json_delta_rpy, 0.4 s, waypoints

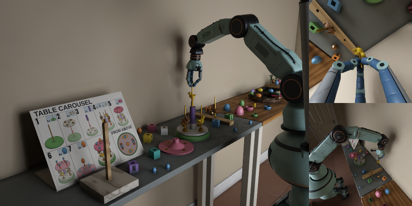R 561 -291 1013, 10 -1 -99, 98 16 10, 1, tips 0 -7 146, 9 5 146, -7 3 146. Base. Camera -99 1247 1354, 50 -83 -26, -86 -51 -2

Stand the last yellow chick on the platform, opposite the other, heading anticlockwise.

{"arm": {"position": {"x": -24.6, "y": 102.5, "z": 7.4}, "rotation": {"roll": 0.6, "pitch": 1.7, "yaw": 28.7}, "thumb": {"thumb_x": 0.0, "thumb_y": 8.1, "thumb_z": -4.3}, "index": {"index_x": -12.3, "index_y": -6.9, "index_z": -7.5}, "middle": {"middle_x": 11.9, "middle_y": -5.1, "middle_z": -6.1}}}
